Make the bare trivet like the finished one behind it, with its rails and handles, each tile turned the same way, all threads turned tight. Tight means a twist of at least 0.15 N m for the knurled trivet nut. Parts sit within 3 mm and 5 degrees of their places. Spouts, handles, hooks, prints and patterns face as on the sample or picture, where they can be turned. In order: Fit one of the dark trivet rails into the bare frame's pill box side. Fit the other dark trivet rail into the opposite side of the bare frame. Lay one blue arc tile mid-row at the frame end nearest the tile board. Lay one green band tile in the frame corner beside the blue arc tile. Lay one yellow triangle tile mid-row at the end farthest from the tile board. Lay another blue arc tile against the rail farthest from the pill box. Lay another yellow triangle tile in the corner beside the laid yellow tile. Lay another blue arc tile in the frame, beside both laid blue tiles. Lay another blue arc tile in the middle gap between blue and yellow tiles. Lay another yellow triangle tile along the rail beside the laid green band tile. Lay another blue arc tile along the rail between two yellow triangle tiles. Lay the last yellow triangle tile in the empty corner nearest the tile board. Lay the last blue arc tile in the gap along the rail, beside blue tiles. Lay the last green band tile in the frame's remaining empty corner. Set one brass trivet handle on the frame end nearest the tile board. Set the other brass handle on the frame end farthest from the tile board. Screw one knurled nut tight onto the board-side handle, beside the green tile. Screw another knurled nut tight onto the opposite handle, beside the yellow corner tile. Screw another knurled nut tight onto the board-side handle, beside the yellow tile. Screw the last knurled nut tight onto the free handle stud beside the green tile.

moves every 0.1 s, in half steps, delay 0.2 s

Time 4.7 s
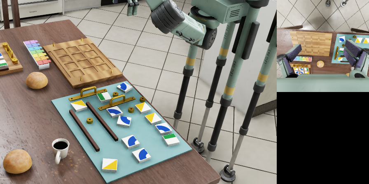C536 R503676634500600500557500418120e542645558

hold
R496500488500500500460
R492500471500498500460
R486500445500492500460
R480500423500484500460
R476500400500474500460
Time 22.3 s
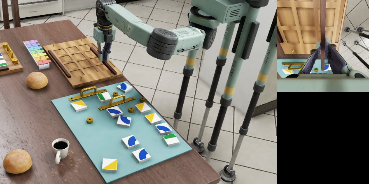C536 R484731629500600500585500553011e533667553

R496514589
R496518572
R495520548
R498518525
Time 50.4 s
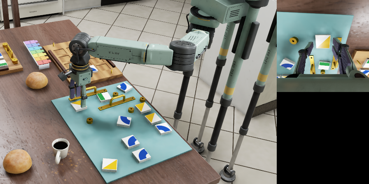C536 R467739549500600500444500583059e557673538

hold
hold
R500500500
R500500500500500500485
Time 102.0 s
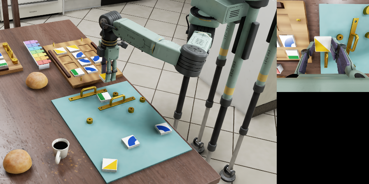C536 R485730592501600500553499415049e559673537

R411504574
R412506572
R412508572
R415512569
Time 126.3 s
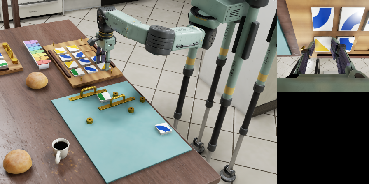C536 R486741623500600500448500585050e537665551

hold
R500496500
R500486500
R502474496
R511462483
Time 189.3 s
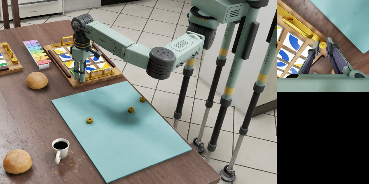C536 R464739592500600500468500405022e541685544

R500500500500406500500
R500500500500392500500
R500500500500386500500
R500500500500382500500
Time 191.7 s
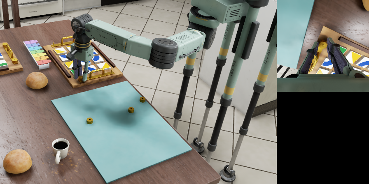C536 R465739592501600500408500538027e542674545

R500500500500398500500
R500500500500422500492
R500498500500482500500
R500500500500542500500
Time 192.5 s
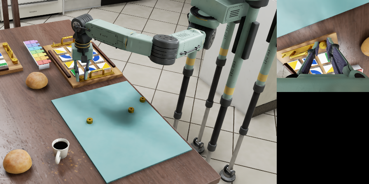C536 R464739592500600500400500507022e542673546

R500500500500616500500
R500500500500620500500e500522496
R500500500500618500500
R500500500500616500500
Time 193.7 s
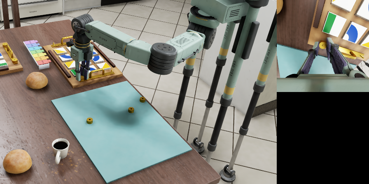C536 R464739592500600500578500562022e541681544

R501500498500620500500
R501500498500618500500
R501500498500616500500
R500500500500620500500
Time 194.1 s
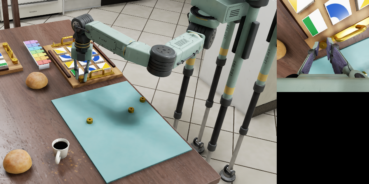C536 R464739592500600500599500485022e541683544

R500500500500618500500
R500500500500616500500e497510501
R500500500500618500500
R500500500500614500500
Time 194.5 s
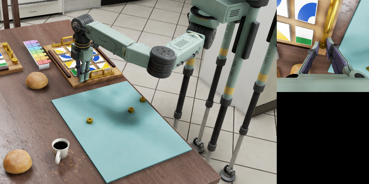C536 R464739592500600500545500411022e541685544

R500500500500600500500
R500500500500582500500
R500500500500550500500
R500500500500520500500
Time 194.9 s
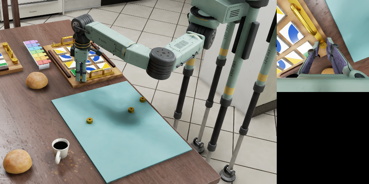C536 R465739592500600500483500402022e541686544

hold
hold
R500500500500470500510
R500500500500438500505
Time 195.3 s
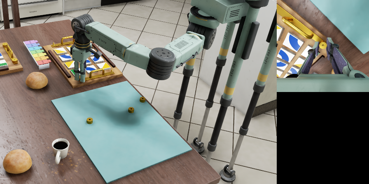C536 R465739592500600500468500405022e541686544

R500500500500412500500e500500500
R500500500500396500500
R500500500500390500500
R500500500500384500500
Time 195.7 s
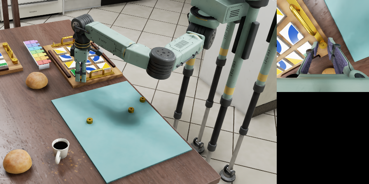C536 R465739592500600500523500403027e541685544

R500500500500386500500
R500500500500384500500e500498500
R498500499500386500500
R498500499500388500500
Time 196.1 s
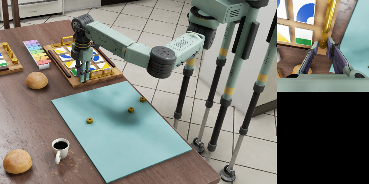C536 R464739592500600500587500450027e541684544

R500500500500384500500
R500500500500386500500
R501500498500388500500
R501500498500386500500
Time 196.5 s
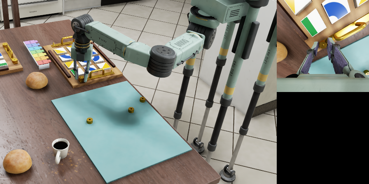C536 R464739592500600500598500519027e541682544

R501500498500384500500
R500500500500386500500e503496499
R500498500500386500500
R500500500500388500500
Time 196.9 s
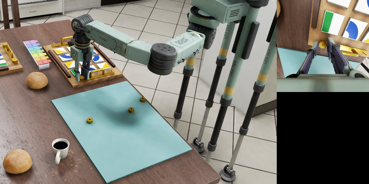C536 R464739592500600500545500589027e541680544

R500500500500384500500
R500500500500386500500
R502500501500386500500
R502500501500390500500
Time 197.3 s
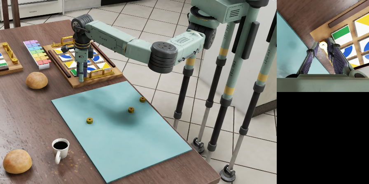C536 R464739592500600500477500597027e541678545

R500500500500400500500
R500500500500426500489
R500500500500482500500
R500500500500540500500e498512499
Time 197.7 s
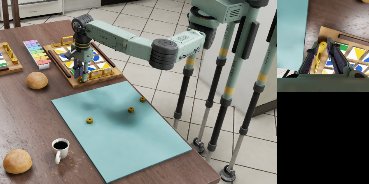C536 R465739592500600500415500553027e542675545

R501500498500586500500
R501500498500606500500
R500500500500616500500
R500500500500614500490
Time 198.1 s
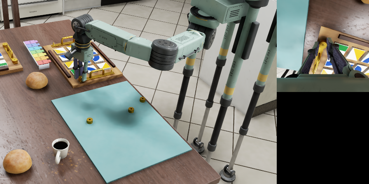C536 R464739592500600500449500586022e542677545

R500500500500616500500
R500500500500616500500
R500500500500614500500
R500500500500618500500
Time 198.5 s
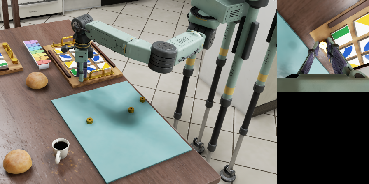C536 R464739592500600500517500599022e541680545

R500500500500616500500
R500500500500618500500e498516499
R500500500500616500500
R500500500500616500500
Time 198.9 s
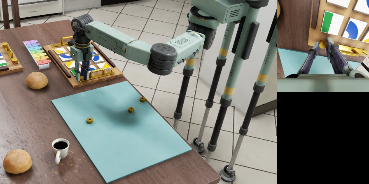C536 R464739592500600500584500555022e541682544

R500500500500614500500
R500500500500616500500
R502500501500616500500
R502500501500612500500
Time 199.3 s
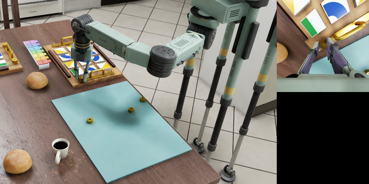C536 R464739592500600500594500465022e541684544

R502500501500602500500
R502500501500582500500
R500500500500560500500
R500500500500544500500
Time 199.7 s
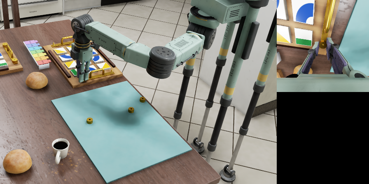C536 R464739592500600500554500416022e541685544

R500500500500534500500
R500500500500526500500
hold
R500500500500506500500
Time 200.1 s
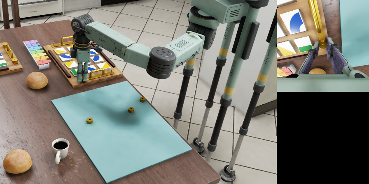C536 R464739592500600500527500404022e541685544

hold
hold
R500500500500500500510
R500500500500500500506
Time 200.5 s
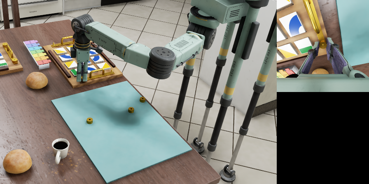C536 R464739592500600500523500403022e541685544

hold
hold
R500500500500484500500
R500500500500456500500e500502500
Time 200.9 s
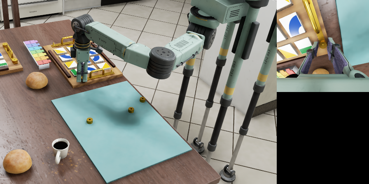C536 R464739592500600500523500403028e541685544

R500500500500428500500
R500500500500406500500
R500498500500396500500
R500500500500392500500e500496500
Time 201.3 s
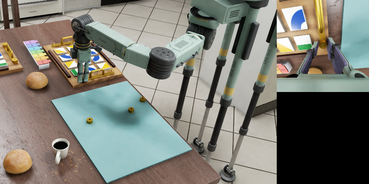C536 R464739592500600500556500417028e541684544

R501500498500388500500
R501500498500392500500
R500500500500390500500
R500500500500388500500
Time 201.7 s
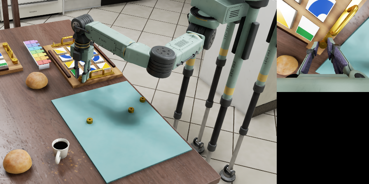C536 R464739592500600500598500479028e541683544

R498500499500398500500e500498500
R501500498500414500500
R500494500500440500500
R500482500500470500500
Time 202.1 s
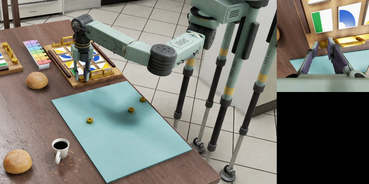C536 R464739592500600500583500556028e541682544

R502474490500488500500
R507474473500490500500
R511478453500482500500
R514484439500472500500
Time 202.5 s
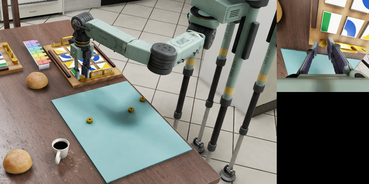C536 R465736591500600500573500568028e543679544

R515490431500464500506
R515494431500462500500
R516496429500462500500
R517498427500462500500
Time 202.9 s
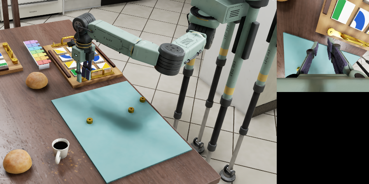C536 R468732578500600500557500582030e551678540

R518500425500460500500
R518500425498460499500
R517500427498462499500
R517500427500462500500
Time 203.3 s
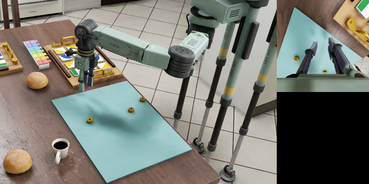C536 R472732563500600501532500595034e559677536

R518502425500460500500
R517502427500460500500
R517504427498460499500
R516506429498462499500
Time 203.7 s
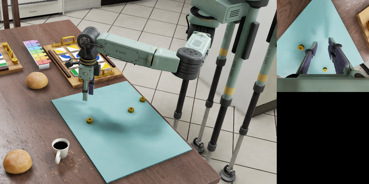C536 R476732546500600500501500600034e565677534

R516508435500466500500e520510493
R514510441500470500500
R512514451500478500500
R507518466
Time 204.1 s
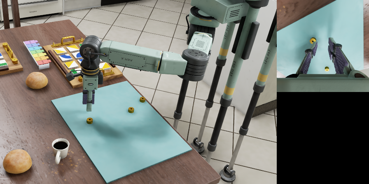C536 R479733534500600501479499598034e569678533

R505516483498496499500
R500510494
R498504499499500502500
hold
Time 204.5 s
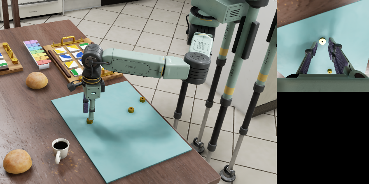C536 R480737528501600500471500596034e570680533

hold
R500500500
hold
R500504500
R500510500
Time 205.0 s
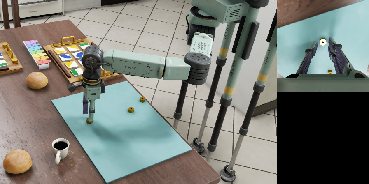C536 R480737528500600500471500596034e570680533

R502516501
R502524501
R500524500
R500518500
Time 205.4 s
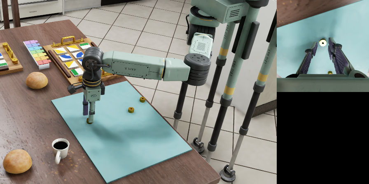C536 R480740528500600500471500596034e571681532

R500510500
R500504500
hold
R499500502500500500485
